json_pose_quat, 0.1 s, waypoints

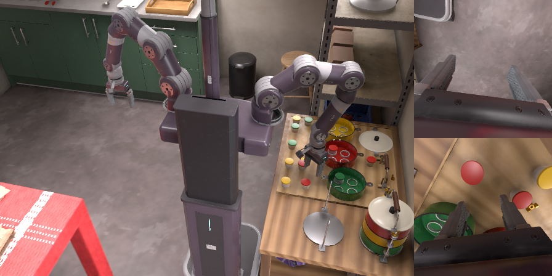R 111 -400 89, 1 -1 -100, 63 78 0, 60. L 173 528 267, 0 0 -100, 0 100 0, 94. Base. Camera -1183 -337 1396, 71 23 -67, 27 -96 -5
{"right": {"position": [0.111, -0.400, 0.089], "rotation": [0.005, 0.335, 0.942, -0.001], "gripper": 0.060}, "left": {"position": [0.173, 0.528, 0.267], "rotation": [0.000, 0.000, -1.000, 0.001], "gripper": 0.094}, "base": [0.000, 0.000, 0.000]}

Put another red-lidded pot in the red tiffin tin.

{"right": {"position": [0.077, -0.384, 0.082], "rotation": [0.002, 0.351, 0.936, -0.004]}, "base": [0.000, 0.000, 0.001]}
